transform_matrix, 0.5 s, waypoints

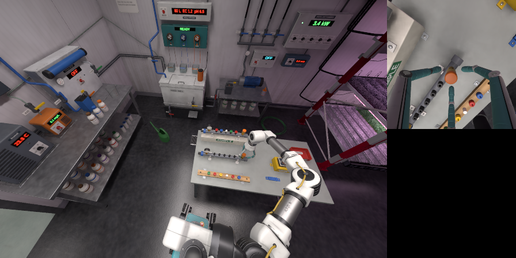R 644 -248 100, 0 0 -100, -97 -26 0, 61, tips 0 -37 200, 32 18 199, -32 18 200. Base. Camera 51 14 1120, 58 18 -80, 30 -96 0
matrix: 0.256 -0.967 -0.001 0.644 -0.967 -0.256 -0.002 -0.248 0.002 0.001 -1.000 0.100; gripper: 0.061; thumb: 0.000 -0.037 0.200; index: 0.032 0.018 0.199; middle: -0.032 0.018 0.200
base: 0.000 0.000 0.000

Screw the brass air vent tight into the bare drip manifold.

matrix: 0.253 -0.968 -0.002 0.643 -0.968 -0.253 0.000 -0.248 -0.001 0.002 -1.000 0.097; gripper: 0.051; thumb: 0.000 -0.030 0.200; index: 0.028 0.016 0.199; middle: -0.027 0.015 0.200
